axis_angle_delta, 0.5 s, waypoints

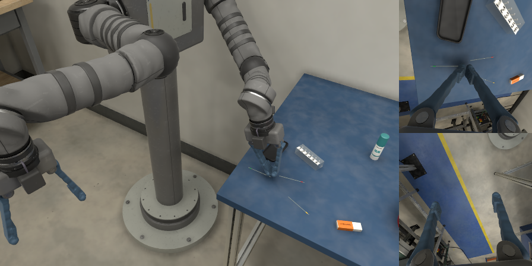R 441 -615 223, 0 0 -100, 0 100 0, 124. L 600 -53 29, 31 8 -95, 92 24 32, 0. Camera 919 -661 784, -53 51 -68, 70 72 0

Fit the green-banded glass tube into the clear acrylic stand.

right position: 0.0 0.0 0.0
left position: -1.6 -0.4 -1.6; rotation: -0.10 -0.95 0.31 0.1
